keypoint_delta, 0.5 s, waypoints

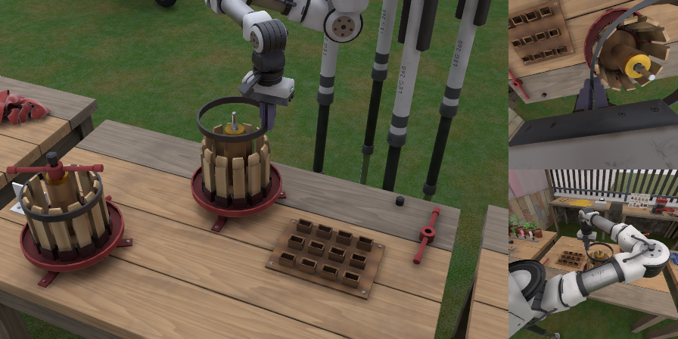R 28 743 1118, 0 100 0, -92 0 39, 5. Base. Camera 1016, 0 62 78, 100 1 0

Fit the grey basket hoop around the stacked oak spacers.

R501534501494501500503501496 B500500500
